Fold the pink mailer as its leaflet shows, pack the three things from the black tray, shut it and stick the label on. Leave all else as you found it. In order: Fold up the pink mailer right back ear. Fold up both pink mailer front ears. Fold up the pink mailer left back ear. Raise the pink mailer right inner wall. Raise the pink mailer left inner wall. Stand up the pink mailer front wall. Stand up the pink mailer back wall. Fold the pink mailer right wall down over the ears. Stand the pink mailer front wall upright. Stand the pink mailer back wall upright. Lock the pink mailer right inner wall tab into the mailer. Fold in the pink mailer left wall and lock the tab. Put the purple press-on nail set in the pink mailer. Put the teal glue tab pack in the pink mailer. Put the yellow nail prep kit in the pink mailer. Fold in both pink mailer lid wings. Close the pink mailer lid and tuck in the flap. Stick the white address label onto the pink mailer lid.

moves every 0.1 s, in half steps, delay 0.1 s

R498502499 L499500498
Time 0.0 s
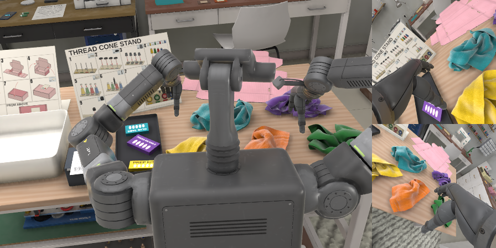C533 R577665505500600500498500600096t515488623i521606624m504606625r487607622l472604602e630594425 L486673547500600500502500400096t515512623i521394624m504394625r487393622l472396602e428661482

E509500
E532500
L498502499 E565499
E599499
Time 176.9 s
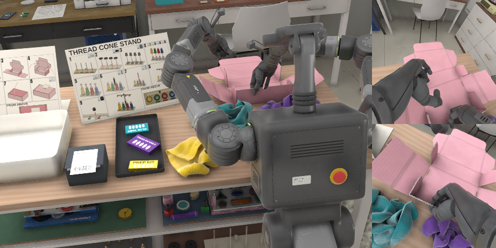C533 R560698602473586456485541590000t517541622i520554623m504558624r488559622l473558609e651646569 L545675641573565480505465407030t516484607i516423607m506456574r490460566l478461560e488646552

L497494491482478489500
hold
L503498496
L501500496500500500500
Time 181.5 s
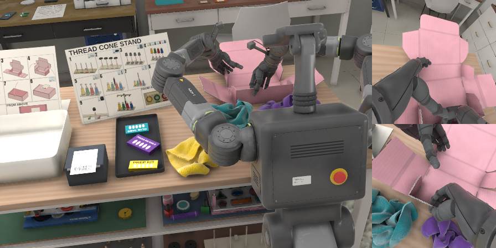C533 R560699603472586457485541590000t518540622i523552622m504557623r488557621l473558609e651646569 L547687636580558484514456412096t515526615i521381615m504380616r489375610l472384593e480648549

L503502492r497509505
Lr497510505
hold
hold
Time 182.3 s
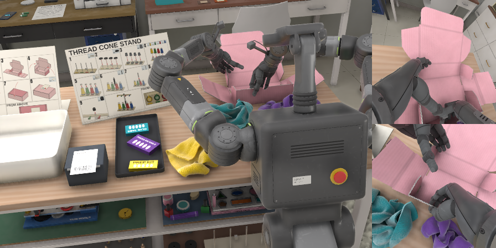C533 R560699603472586457485541590000t518540622i523552622m504557623r488557621l473558609e651646569 L548685633580559486514459410096t515526615i521381615m504380616r489380613l472384593e477646546

L508508455514502502500
L508514455514502502500e475478467
L507518457516500501500r495504503l500499498
L507524459518500501500r495503502
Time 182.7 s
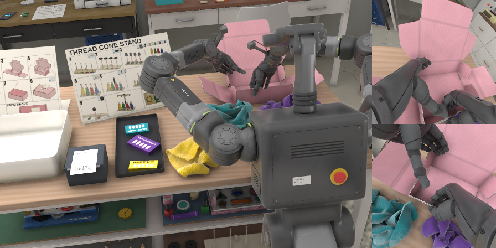C533 R560699603472586457485541590000t517540622i523552622m504557623r488557621l473558609e651646569 L549685625578562491513471405096t515526615i521381615m504380616r489382614l471383593e471642540

L507528461520498501500
L508532463520498503500r495503501l501499498
L507532471516498503500r495502501e505470485
L506532477512500502500r494501501e505482493
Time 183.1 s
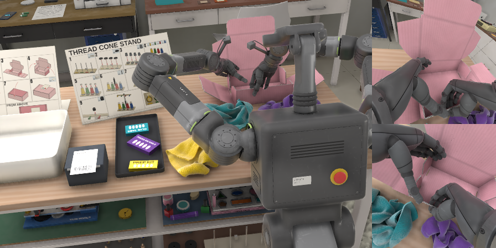C533 R560699603472586457485541590000t517540622i523552622m504557623r488557621l473558609e651646569 L550688619577564502513487402096t515526614i521381615m504380616r488382614l471383593e469636534

L505532481510502502500r494500500e485516495
L507532483510500500500e467552501
L508534487516498499500l501499498e451592504
Re496502501 L505534493518498499500r493501500l500499498e457598505
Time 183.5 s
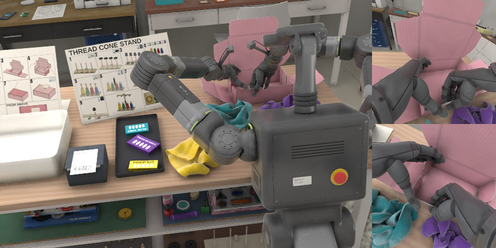C533 R560699603472586457485541590000t518540622i523552622m504557623r488557621l473558609e651646569 L551691615575565509512499401096t515526614i521381615m504380616r489380613l472383592e467637532

L505530497513498498500l500499498e475570504
L502522498r493501501l500498497
Lr492501501l500498497
Ll500497496
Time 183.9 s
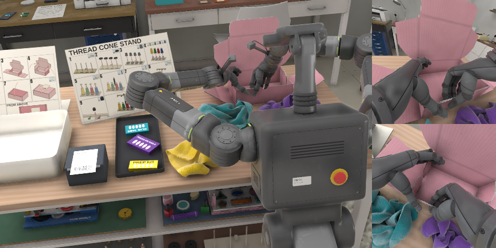C533 R560699603472586457485541590000t517540622i523552622m504557623r488557621l473558609e651646569 L551693615574564517513512402096t515526614i521381615m504380616r489379612l472382592e460652532

hold
Lt500497503i500504503m500504503r497506504l500504503
Lt500493504i500503502m500502501r499506504l501505505
Lt501480508i500510504m500506502
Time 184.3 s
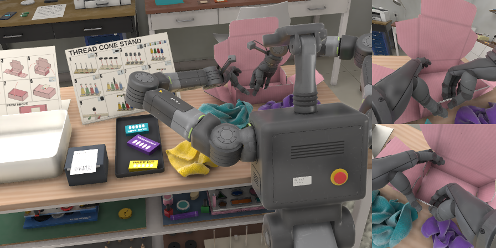C533 R560699603472586457485541590000t518540622i523552622m504557623r488557621l473558609e651646569 L551693615575564517513512402096t515526615i521381616m504380617r488378612l471382591e460652532

Lt502468508i499516505m500509502r498505504l500505504
Lt500478506i500510503m500506501r497505503
Lt499488504i500502501m500501501
Lt499492502
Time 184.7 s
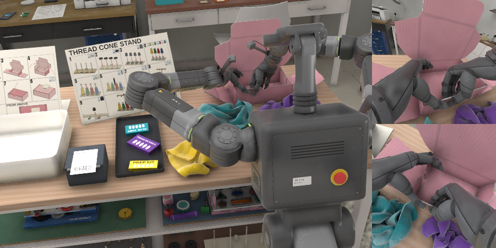C533 R560698603472586457485540590000t517540622i523552623m504557623r488557621l473558609e650646569 L551694614575564516513510401096t517511621i521396621m504389619r491383616l471386595e460651532

Lt499489503i500500501m500500501r497504502l500504503
Lt499490502i500501501r496504503
Lt499493502i500500501m499502502r496506504l500506504
Lt499497501i500497500m499500501
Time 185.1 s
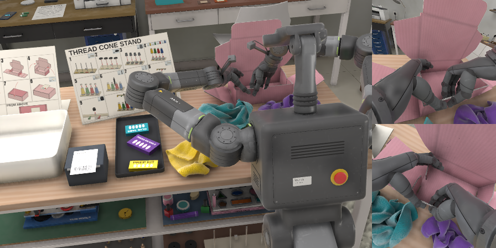C533 R560699603472586457485541590000t518540622i523552622m504557623r488557621l473558609e651646569 L551694614575564516513510401096t516512622i521394622m505388620r491386617l471388597e460651532

Lt499500500i500496499
Rt502524489i498491496m500495498r500497499 Lt499502499i500496499m500498500
R501516496t500509497i499497499m500498499r500499500 L499514504496500499500t499503498i500496498
R501510496t500499500i500501500m500501500r500501500l500501500 L500514502m500498499l501502502
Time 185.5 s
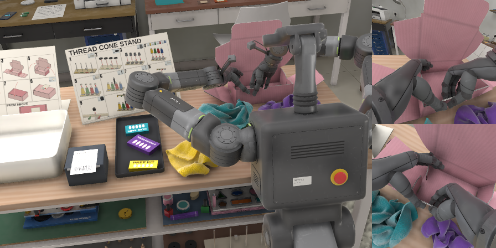C533 R560699603472586457485541590000t518540622i522552622m504557623r488557621l473558609e650646569 L551693615575564517513511401096t516514621i521390621m504388621r491388619l471391599e460651532

R501500494498500500500t500499500i501501500m500502500r500502500l500502500 Lt499501500i500499500m499500500r496504502l501503503
R501490492502500500500t500499499i501502500m500503500r500503500l500503500
R501474492516500503500t500499499i501503500m500503500r500503500l500503500
R500464490530500503500t500498500i500503500m500503500r500503500l500503500 Lt499499500
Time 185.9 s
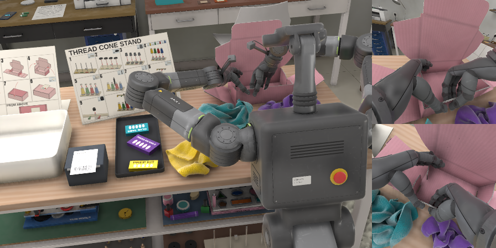C533 R561698602472586456485541590004t517537622i523555623m504558623r487559621l473560609e651646569 L551694615575564517513511401096t516518620i521387620m504387621r492390620l471392600e460651532

R502462488538500504500t499491501i500509501m500507501r500508500l500508500
R504462489538500504500t498491502i498512502m500507502l500508500
R512456490535500506500t498492502l500507500
R525450494530498505500t499494501m500504501r500503500l500504500
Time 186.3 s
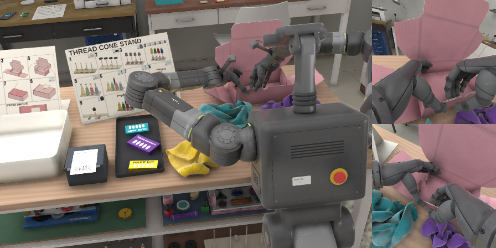C533 R561691601470593477485519597018t517531623i523564624m504565624r487566621l473567609e655639565 L551693615575564517513511401096t516518619i521388621m504387621r492390620l471393600e460651532

R551440500522496504500t499495501m500503501r500503500l499504500
R574438508514492502500e569490463 Lt499500500
R584452516514482502500e579508463
R586474521516472503500i500501500m500501500e585528464
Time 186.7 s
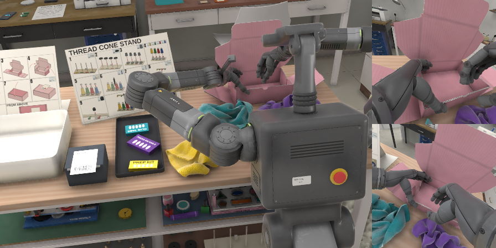C533 R569679602468594492482503598030t515524624i521569625m504569625r487570621l472572609e666635559 L551693615575564517513511401096t516518619i521388621m504387621r492390620l471393600e460651532

R578494521519468505500e581542467
R571502522521468506500
R565506521522468504500
R565508521522468504500
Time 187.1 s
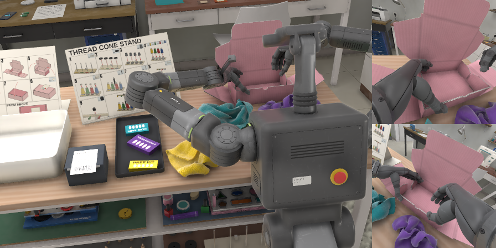C533 R585675606466594497463489592031t515523624i521570625m504570625r487570621l472573609e682642552 L551693615575564517513511401096t516519619i521388621m504387621r492390620l471393600e460651532

R565508521522466504500
R565508521522466504500
R563508521522468504500
R565508521522468504500
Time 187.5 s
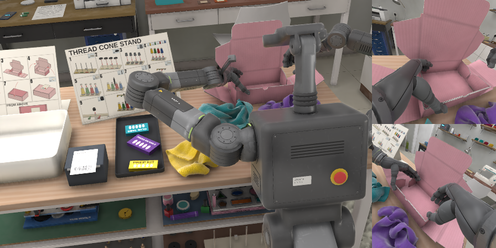C533 R597676611464593503444476579032t515523624i521570625m504570625r487570621l472573609e693652546 L551693615575565517513511401096t516519619i521388621m504387621r492390620l471393600e460651532

R565508521522468504500
R565508521524466504500e519534483
R563508521524466504500
R563506521524466504500
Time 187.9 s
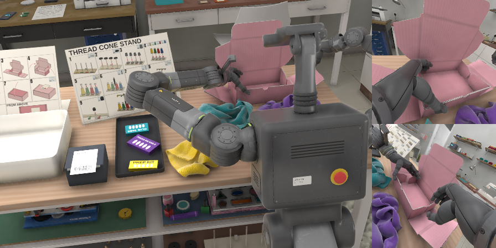C533 R610677615460591509429463561032t515523624i521570625m504570625r487570621l472573609e698661542 L551694615575565517513511401096t516519619i521388621m504387621r492390620l471393600e460651532

R565510521522468504500
R571512524522468504500
R582520528520470503500
R588528531516476503500
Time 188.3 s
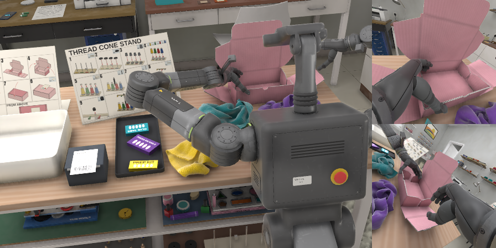C533 R624678620455588513420453537032t515523624i521570625m504570625r487570621l472573609e700668541 L551694615575565517513511401096t516519619i521388621m504387621r492390620l471393600e460651532

R582534528510486502500e492512513
R563532521e494504509
R536520512
hold
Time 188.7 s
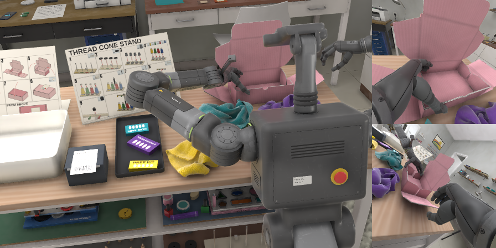C533 R640684626452586514417449524032t515523624i521570625m504570625r487570621l472573609e699671542 L551694615574565517513511401096t516519619i521388621m504387621r492390620l471393600e460651532

R500502500
hold
hold
R496534499502498500500
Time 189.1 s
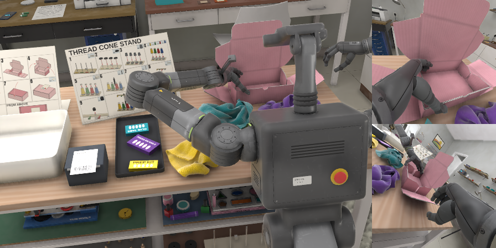C533 R641685626452586514417450525032t515523624i521570625m504570625r487570621l472573609e698671543 L551694615574565517513511401096t516519619i521388621m504387621r492390620l471393600e460651532

R492566499502496502500
R478588496501494504500
R464580496501492506500
R446544493501490504500
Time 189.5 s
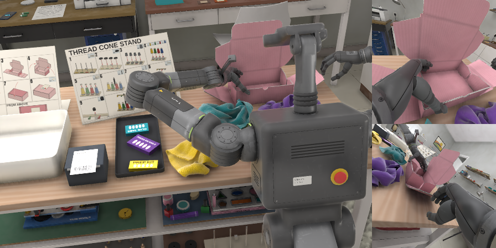C533 R639697626450585514417448521032t515523624i521570625m504570625r487570621l472573609e698676543 L551694615574565517513511401096t516519619i521388621m504387621r492390620l471393600e460651532

R438502494500488500500t500497500i500503501m500503500r500503500l500503500
R436462493500486500500
R442446494500486500500m500503500
R438442494500484500500t500497500i500503500m500505500r500503500l500503500
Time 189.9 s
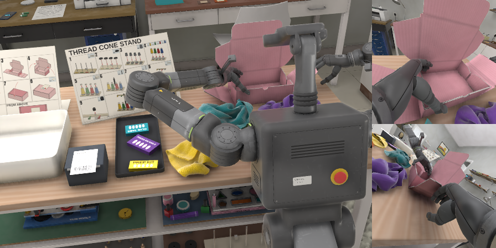C533 R627696625448585509417447514036t515521624i521572626m504572625r487573621l472575609e695678546 L551694615574565517513511401096t516519619i521388621m504387621r492390620l471393600e460651532

R432452493500482500500t500498500i500502500m501504500l500501500
R424466493500482500500t500496500i500504500m501506500r500504500l500504500
R422476493500484500500t500498500i500502500m501504500r500502500l500501500
R428486492501486496500t500494500i499505500m500508500r500505500l500506500e462484532
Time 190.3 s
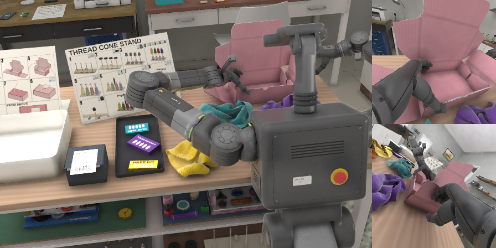C533 R614687624447585503415447505043t515518624i522576626m504576625r487576621l472578610e688676553 L551694615574565517513511401096t516519619i521388621m504387621r492390620l471393600e460651532

R441496492501490492500m500508500l500504500
R442508494500492488500i500504500
R440522494499492484500t500499500
R442536494500490476500m500501500
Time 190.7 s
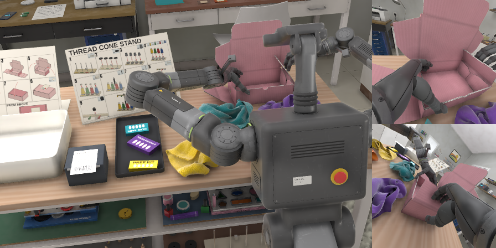C533 R602687622452588499412452499051t515513624i521576625m504583625r487580621l472583610e682673559 L551693615574565517513511401096t516519619i521388621m504387621r492390620l471393600e460651532

R450548496501490468500t500502500i500502500m500499500r500499500l500498500
R460552497502490462500m500496500e455470527
R474544498504492462500m500495500
R488528498504496474500m500499500
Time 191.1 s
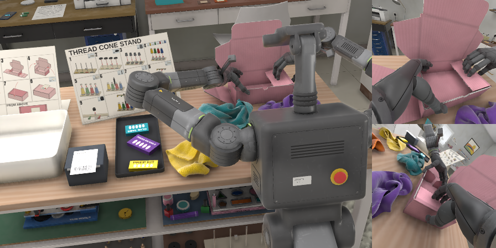C533 R594695622472596497404472492051t515515624i521579625m504582625r487580621l472581610e673670565 L551694615575565517512511401096t516519619i521388621m504387621r492390620l471392600e460651532

Rt501505500i500497500r500496500l500497500
Rt501507499i500496500m500501500
hold
Rt500497500i500499500m500497500r500502500l500502500
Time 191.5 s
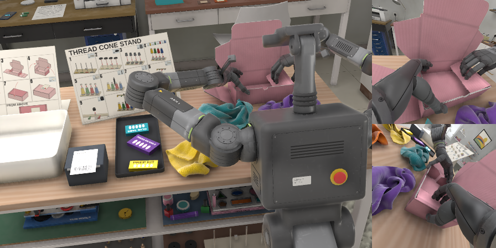C533 R593697622479598498403479491047t515518624i521578625m504582625r487576621l472578609e670667566 L551694615574565517513511401096t516519619i521388621m504387621r492390620l471392600e460651532

Ri500500499
Rt500496500i500500499
R502510500501500496500t500503500i500498500m500499500r500496500l500496500
R502518500500498490500t500509499i500496500m500498500
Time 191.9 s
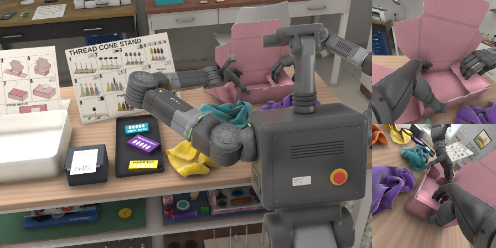C533 R593697622479598499403479491050t515515624i521579625m504580625r487578621l473580610e671668566 L551694615575565517513511401096t516519619i521388621m504387621r492390620l471392600e460651532

R504526501500498486500
R504526501500496488500t500507499i500496500r500499500
R504522503501496492500i500496500m500498500r500499500l500498500
R503518505501494496500i500496500
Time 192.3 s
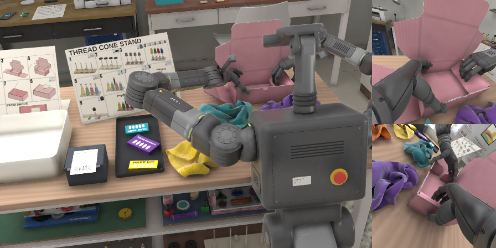C533 R594701622486599498402486489039t515523623i521575625m505578625r487574621l473576610e669667567 L551694615575565517513511401096t516519619i521388621m504387621r492390620l471392600e460651532

R505516507t500503500l500498500
R505514505500496500500t500503500i500496500m500498500l500498500
R506512503t500503500
R506510501t500503500m500498500l500498500
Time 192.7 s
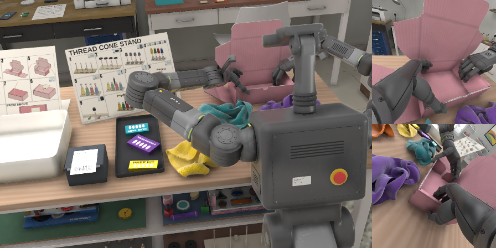C533 R595703623487599498402487486034t515526623i521573625m505576625r487574621l473574610e667668568 L551694615575565517513511401096t516519619i521388621m504387621r492390620l471392600e460651532

R506508501500500502500t500504500i500496500m500498500l500498500
R506508501499500506500t500505499i500495499m500497499l500498500
R506506501499500508500t500506498i499494499m500497499l500498500
R508506501498500512500t500507498i499493499m500497499r500499500l500497500
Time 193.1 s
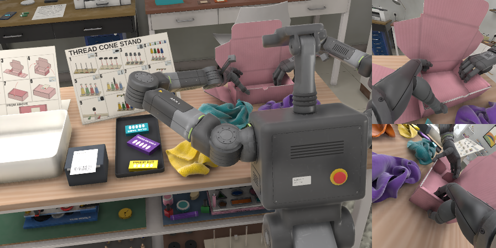C533 R596704623485599498402485486027t515530623i521571625m505573625r487574621l473571610e668669568 L551694615575565517513511401096t516519619i521388621m504387621r492390620l471392600e460651532

R510506502497500518500m500497500
R512506502498500524500t501506499i500493499
R512506502497500528500t501507499i500491498m500497500r500499500
R514504502495500530500t501507498i500489497m500496499l500498500e512528490
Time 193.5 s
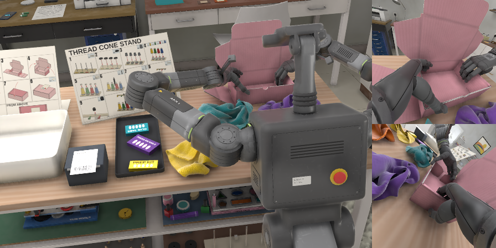C533 R597704624473596496405472486023t515534622i521571625m505572625r487573621l473569610e670673566 L551694615575564517513511401096t516519619i521388621m504387621r492390620l471392600e460651532

R514504500495500528500t501507498i500487497m500495499r500499500l500498499e512524492
R510504500496500526500t501508498m500495499r500498500e507522493
R506502499498502512500t501509498i499487497
R502500500502502490500i499486496m500494498
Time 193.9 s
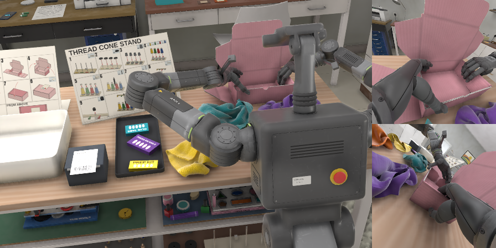C533 R598705624457590493411456486020t516535622i522570625m505571625r487572621l472571609e672679565 L551694615575564517513511401096t516519619i521388621m504387621r492390620l471392600e460651532

R498500500504502474500t501510497i499485496r500498500
R496502499506500466500t501512497i499484496m500493498r500497500
R494504499506502465500t502514496i499484496m500493498
R494506499506502465500t502515495i500483496m500493498l500498500
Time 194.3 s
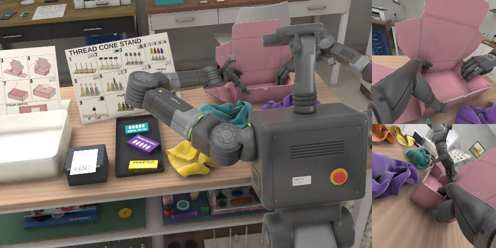C533 R598704624472596496405472485020t515535623i521569625m504570625r487570621l473569609e671675566 L551693615575564517513511401096t516519619i521388621m504387621r492390620l471392600e460651532

R496508499505502470500t502518493m500493498r500498500
Rt502520492i500484495r500498500
Rt502521491r500497499
Rt502523491i499484496r500497499l500499500 L502514500
